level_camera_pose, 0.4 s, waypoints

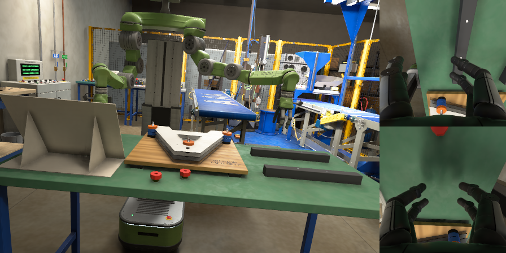R -435 296 1279, 2 100 1, -7 0 100, 64, tips 18 -40 147, 18 40 147, -18 39 147, -18 -40 147. L 518 241 1323, 0 100 -1, -3 -1 -100, 91, tips 19 23 146, 18 -84 143, -18 -84 142, -18 23 146. Base. Camera 402, 2 21 98, 100 -8 0
R391574570502600501493500600064t500500500i500500500m500500500r500500500 L630560581500600499497499400091t500500500i500500500m500500500r500500500 B500500500

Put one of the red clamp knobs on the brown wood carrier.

R357583566500600501468500595064 L630560581499600500497499400091m500499500
